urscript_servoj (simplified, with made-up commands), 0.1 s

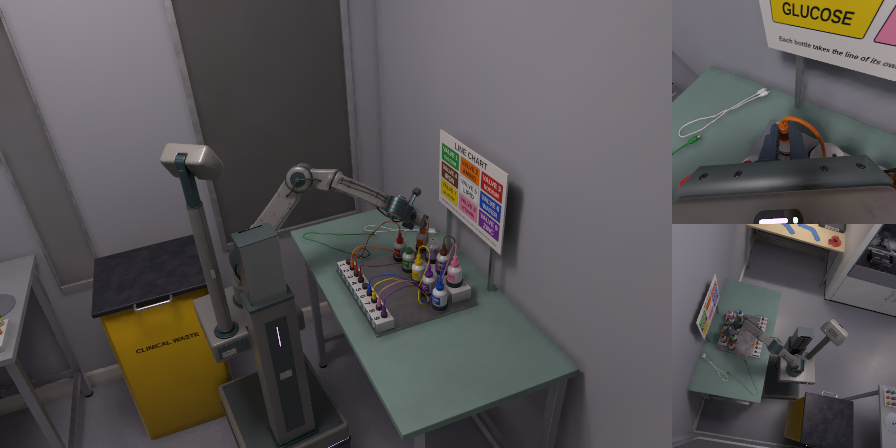R joints 93 36 -39 83 74 60 -91, -133 -644 180, 30 -66 -69, -91 -41 -1, 13. Torso joints 427. Base. Camera -1606 340 1295, 78 -33 -53, -44 -89 -9
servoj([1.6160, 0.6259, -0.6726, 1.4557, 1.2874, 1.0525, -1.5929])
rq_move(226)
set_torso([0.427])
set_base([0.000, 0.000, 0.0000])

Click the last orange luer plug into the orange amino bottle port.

servoj([1.6109, 0.6327, -0.6800, 1.4414, 1.2615, 1.0609, -1.5652])
rq_move(255)
